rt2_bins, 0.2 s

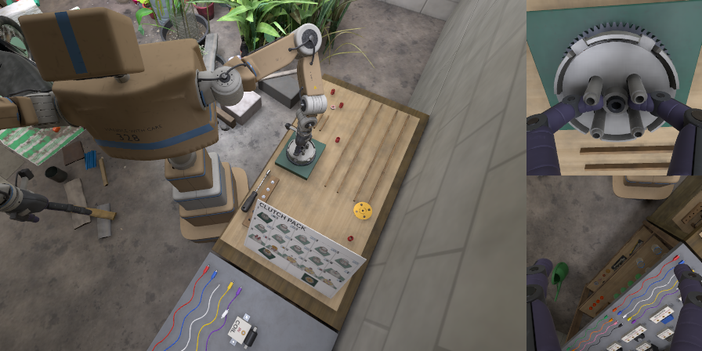R 340 -227 1274, 0 0 -100, 0 100 0, 126, tips 0 -74 146, 0 74 147. L 52 547 919, 2 0 -100, -78 63 -1, 21, tips 0 20 130, 0 -17 131. Base. Camera 593 341 1961, -39 2 -92, 13 99 -4

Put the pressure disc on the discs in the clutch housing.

0 128 128 128 128 128 128 0 128 128 128 128 128 128 128 128 128 128 128 128 201 128 131 128 128 124 128 128 128 128
